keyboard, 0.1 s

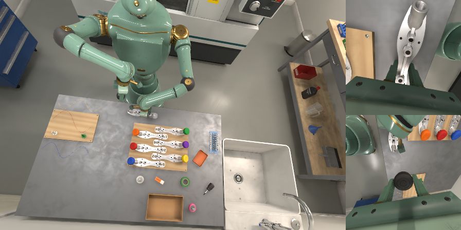R -176 881 429, -21 96 -18, 15 -15 -98, 47. L -41 1135 415, 0 100 1, 15 -1 99, 27. Base. Camera 1151, 13 93 34, 99 -14 0

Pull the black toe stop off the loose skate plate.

R> e1 x10 L> f1 x27
